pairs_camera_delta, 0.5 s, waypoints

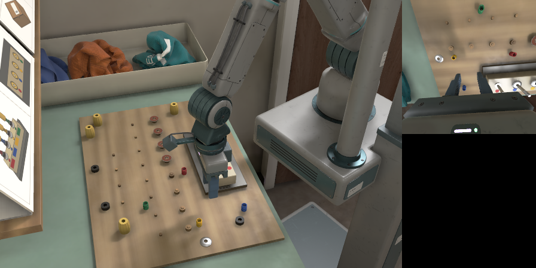R 21 119 1089, 1 77 64, -26 -61 75, 38. Base. Camera 867, 0 -78 -63

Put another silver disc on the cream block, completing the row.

position x=-9 y=+94 z=-49 rotation rx=-0.3 ry=-0.1 rz=+0.1 | base forward=+0 left=+0 turn_left=+0.0
